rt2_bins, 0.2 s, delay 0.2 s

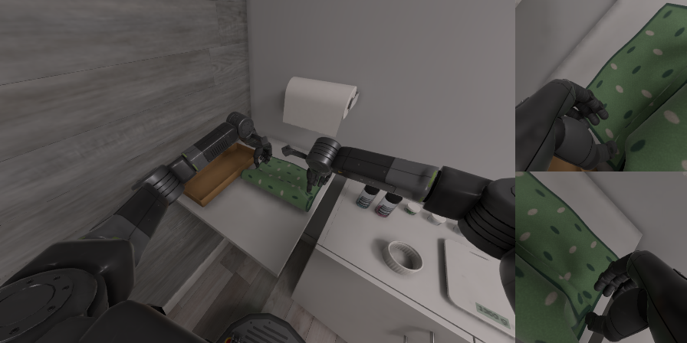R 565 17 916, -10 1 -100, 99 -9 -10, 30, tips 15 24 124, 21 69 125, 4 69 125, -13 70 122, -27 72 109. L 627 235 916, -9 4 -100, -90 43 10, 30, tips 15 -24 125, 21 -69 125, 4 -69 125, -13 -70 121, -28 -72 109. Base. Head 22 40. Camera 94 33 1388, 68 28 -68, 37 -93 -2

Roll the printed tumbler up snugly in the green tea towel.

0 110 104 142 127 116 130 175 128 128 128 128 128 128 128 128 128 128 128 128 128 128 128 102 118 128 118 104 137 175 128 128 128 128 128 128 128 128 128 128 128 128 128 128 128 128 128 128 128 128
